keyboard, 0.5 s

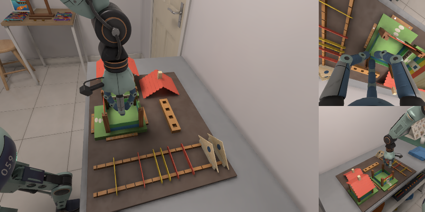R -90 375 363, 1 100 -1, -20 1 98, 13, tips 0 -14 146, 13 7 147, -13 8 146. Base. Camera 1320, 6 70 71, 100 -8 0

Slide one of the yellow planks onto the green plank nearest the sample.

> r2 s99 i1 e52
